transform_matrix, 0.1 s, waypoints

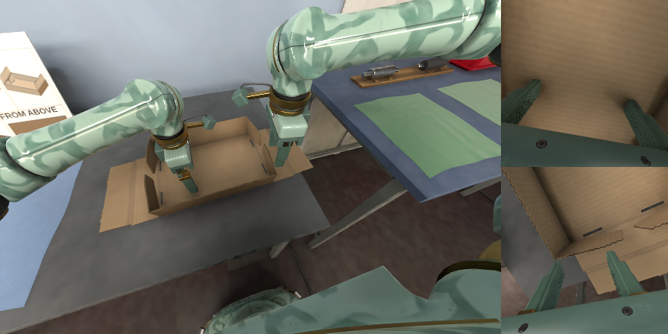R 467 -158 95, -1 4 -100, 99 -15 -2, 56. L 533 61 15, 0 0 -100, -100 -3 0, 110. Base. Head -17 54. Camera 233 -22 398, 56 -17 -81, -29 -96 0
right matrix: 0.150 0.989 -0.013 0.467 0.988 -0.149 0.038 -0.158 0.036 -0.019 -0.999 0.095; gripper: 0.056
left matrix: 0.030 -1.000 0.000 0.533 -1.000 -0.030 0.001 0.061 -0.001 0.000 -1.000 0.015; gripper: 0.110
base: 0.000 0.000 0.000
head: -0.299 0.949

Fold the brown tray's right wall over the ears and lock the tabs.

right matrix: 0.214 0.977 -0.018 0.475 0.976 -0.212 0.057 -0.171 0.052 -0.030 -0.998 0.095; gripper: 0.052
left matrix: 0.030 -1.000 -0.008 0.533 -1.000 -0.030 0.004 0.062 -0.004 0.008 -1.000 0.005
base: 0.000 0.000 0.001
head: -0.288 0.942
